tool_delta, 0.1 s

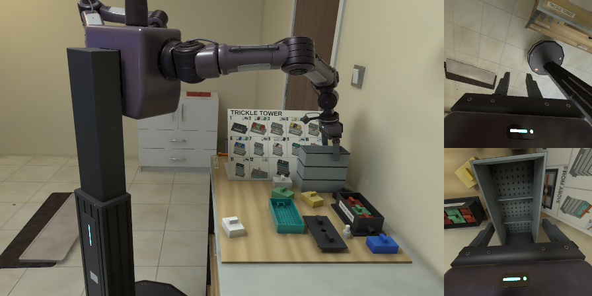R 437 421 1185, 20 98 1, -6 0 100, 104. L -265 248 1531, 0 100 1, 30 0 -95, 34. Base. Camera 584, 2 34 94, 100 -5 0

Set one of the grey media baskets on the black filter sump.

R500500500500500500460 L500500500500500500500 B500500500
